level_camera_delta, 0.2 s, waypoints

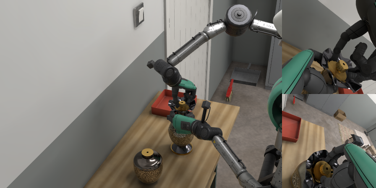R 124 854 1294, 0 100 -1, 80 1 60, 35, tips 15 21 124, 24 72 125, 7 72 125, -10 40 66, -22 39 59. L 121 905 1291, 8 30 95, 100 0 -8, 39, tips 15 -19 125, 24 -72 126, 7 -74 125, -10 -43 56, -22 -42 51. Base. Camera 1094, -3 53 85, 100 5 0

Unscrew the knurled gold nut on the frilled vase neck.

R500500501500500500499t500500500m500500500r500500499l500500500 L500504500499500499485t500471492i498513497m499516495r500501500l501501501 B500500500
